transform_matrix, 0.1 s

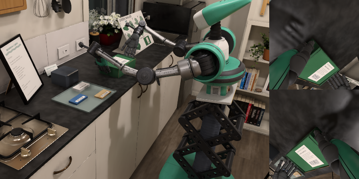R 647 -93 1035, 0 100 -6, 15 -6 -99, 27, tips 55 104 74, 27 143 97, 6 148 108, -18 145 97, -40 123 85. L 660 127 1030, 0 -100 -4, -15 -4 99, 26, tips 55 -104 74, 27 -143 97, 5 -146 109, -17 -144 98, -40 -123 85. Base. Camera -162 1501 1631, 36 -81 -46, -90 -44 6
right matrix: 0.988 0.154 -0.003 0.647 0.012 -0.061 0.998 -0.093 0.153 -0.986 -0.062 1.035; gripper: 0.027; thumb: 0.055 0.104 0.074; index: 0.027 0.143 0.097; middle: 0.006 0.148 0.108; ring: -0.018 0.145 0.097; little: -0.040 0.123 0.085
left matrix: 0.989 -0.145 0.002 0.660 -0.004 -0.040 -0.999 0.127 0.145 0.989 -0.040 1.030; gripper: 0.026; thumb: 0.055 -0.104 0.074; index: 0.027 -0.143 0.097; middle: 0.005 -0.146 0.109; ring: -0.017 -0.144 0.098; little: -0.040 -0.123 0.085
base: 0.000 0.000 0.000

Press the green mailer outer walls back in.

right matrix: 0.988 0.156 -0.005 0.629 0.013 -0.054 0.998 -0.095 0.156 -0.986 -0.055 1.064; gripper: 0.029; index: 0.027 0.143 0.096; middle: 0.005 0.152 0.103; ring: -0.018 0.146 0.097
left matrix: 0.988 -0.155 0.002 0.649 -0.003 -0.031 -1.000 0.139 0.155 0.987 -0.031 1.053; gripper: 0.029; thumb: 0.056 -0.103 0.074; middle: 0.004 -0.152 0.104
